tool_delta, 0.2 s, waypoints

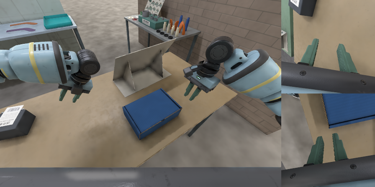R 220 368 310, -14 99 -8, -53 -1 85, 20. L -322 375 298, -63 75 -22, 67 66 33, 40. Base. Head 0 49. Camera 1365, 0 75 66, 100 0 0

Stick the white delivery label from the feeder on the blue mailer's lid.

R500500501500500500500 L519486532512502502500 B500500500 E500500
